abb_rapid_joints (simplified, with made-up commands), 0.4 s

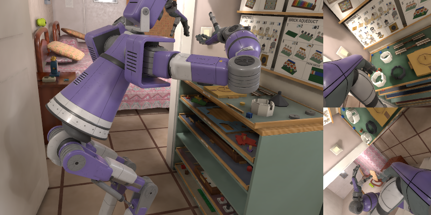R joints 122 70 -68 122 -23 35 -60, 449 -58 1181, 5 83 55, 17 54 -83, 96, tips 15 -12 123, 21 106 124, 4 106 125, -13 107 122. L joints 143 55 -69 99 81 -98 41, 544 250 1114, 0 0 -100, -100 0 0, 96, tips 15 12 123, 21 -106 124, 4 -106 125, -13 -107 122. Torso joints 299. Base. Camera -428 -968 1235, 55 76 -35, 82 -57 5
T_ROB_R: MoveAbsJ [121.7,70.0,-67.7,122.0,-23.4,34.7,-60.0], v10, fine, tool0;
T_ROB_R: g_MoveTo 96.0;
T_ROB_R: Set_thumb [15.0,-12.1,123.1];
T_ROB_R: Set_index [21.1,105.7,124.2];
T_ROB_R: Set_middle [4.0,106.4,125.3];
T_ROB_R: Set_ring [-12.5,106.8,121.6];
T_ROB_L: MoveAbsJ [143.5,55.0,-68.5,99.0,80.8,-97.9,41.5], v10, fine, tool0;
T_ROB_L: g_MoveTo 96.0;
T_ROB_L: Set_thumb [15.1,12.0,123.1];
T_ROB_L: Set_index [21.1,-105.7,124.2];
T_ROB_L: Set_middle [4.0,-106.2,125.3];
T_ROB_L: Set_ring [-12.5,-106.9,121.5];
Set_torso [298.6];
Set_base [0.0,0.0,0.0];

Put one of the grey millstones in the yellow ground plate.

T_ROB_R: MoveAbsJ [115.6,72.0,-69.4,126.1,9.7,13.7,-38.5], v200, fine, tool0;
T_ROB_R: Set_thumb [14.9,-12.0,123.1];
T_ROB_R: Set_index [21.1,105.6,124.2];
T_ROB_R: Set_middle [3.9,106.3,125.3];
T_ROB_R: Set_ring [-12.6,106.7,121.6];
T_ROB_L: MoveAbsJ [143.3,55.1,-68.6,99.2,80.8,-97.8,41.5], v10, fine, tool0;
Set_torso [300.2];
